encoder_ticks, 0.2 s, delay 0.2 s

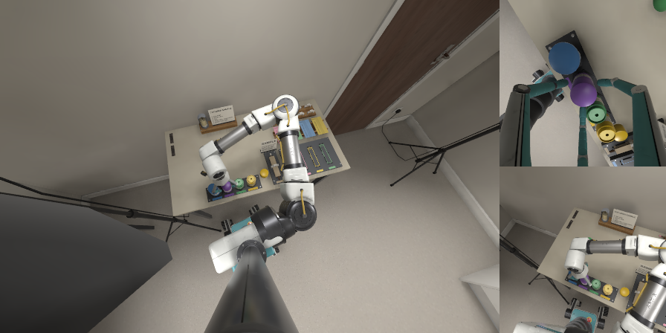R joints 106 25 -107 122 -85 75 -19, 324 -5 98, 1 -2 -100, 41 -91 2, 68, tips 0 -40 199, 35 20 200, -35 20 199. Torso joints 377. Camera 48 -29 1016, 33 -15 -93, -42 -91 0
3253,2331,826,3440,1079,2899,1828,68,0,-40,199,35,20,200,-35,20,199,377

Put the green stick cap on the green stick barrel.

3280,2341,860,3382,1136,2938,1756,67,0,-41,199,35,20,200,-34,20,199,377
